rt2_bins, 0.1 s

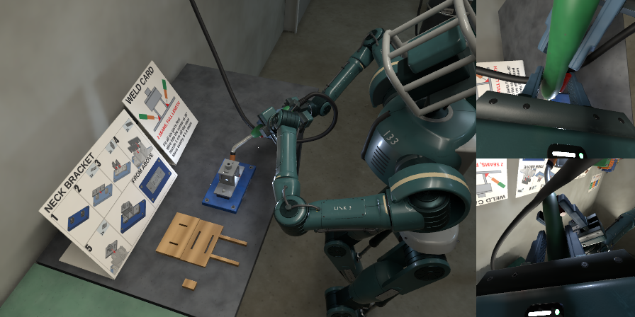R 415 -223 169, 73 65 19, -60 75 -27, 34. L 452 -200 147, 34 -61 -71, -60 44 -67, 43. Base. Camera 386 867 1117, 10 -68 -72, -99 -12 -2

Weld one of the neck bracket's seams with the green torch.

0 129 128 128 128 128 128 199 128 128 128 128 128 128 167 128 128 128
